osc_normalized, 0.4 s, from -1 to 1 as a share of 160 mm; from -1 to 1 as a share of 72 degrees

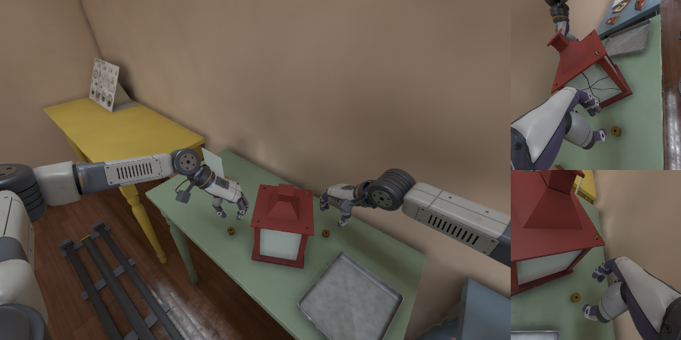R 619 -29 888, 1 1 -100, 70 72 2, 55, tips 15 12 124, 23 82 126, 7 82 126, -10 39 64, -21 39 59. L 515 261 879, 2 -4 -100, -35 93 -4, 32, tips 15 -23 124, 23 -70 125, 6 -71 125, -10 -39 64, -22 -40 58. Base. Camera 130 31 1407, 73 28 -62, 36 -93 0

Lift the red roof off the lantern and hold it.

[-0.082, 0.141, 0.505, 0.008, -0.012, -0.161, -0.14, 0.000, 0.000, 0.000, 0.000, 0.000, 0.000, 0.000, 0.000, 0.000, 0.001, 0.004, 0.007, 0.000, 0.000, 0.000, 0.052, -0.164, 0.478, -0.042, -0.012, -0.087, 0.33, 0.000, 0.000, 0.000, 0.000, 0.000, 0.000, 0.000, 0.000, 0.000, 0.000, -0.006, 0.008, -0.001, 0.006, 0.005, 0.000, 0.000, 0.000]
